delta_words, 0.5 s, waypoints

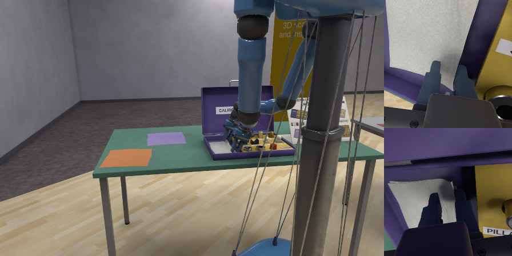R 212 567 1624, -34 94 -5, 93 34 13, 22. L 238 566 1435, -34 94 -5, 93 34 13, 22. Base. Camera 594, 0 29 96, 100 1 0

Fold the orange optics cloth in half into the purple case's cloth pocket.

R right 6 up 37 near 2 tipaway 1 cw 1 tipright 1 open 5 L right 4 up 38 near 2 cw 1 tipright 2 open 5 B500500500
